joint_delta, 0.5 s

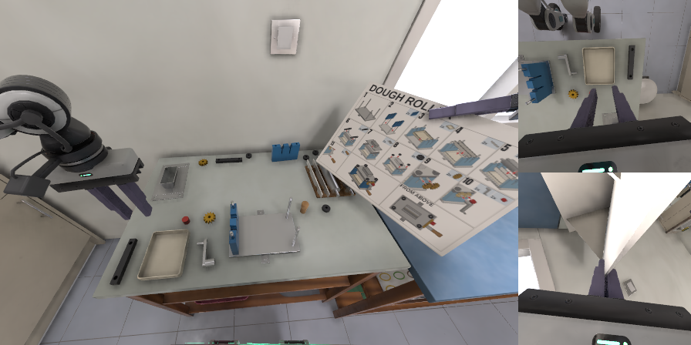R joints 88 76 -74 63 139 -77 148, 560 -446 324, 52 70 -49, -48 72 51, 3. L joints 117 67 -112 123 -80 87 65, 371 291 176, 0 0 -100, -20 98 0, 34. Torso joints 365. Base. Head 0 46. Camera 151 0 535, 70 0 -72, 0 -100 0

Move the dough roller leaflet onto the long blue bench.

R480562517471481543529497 B500500500 E499500
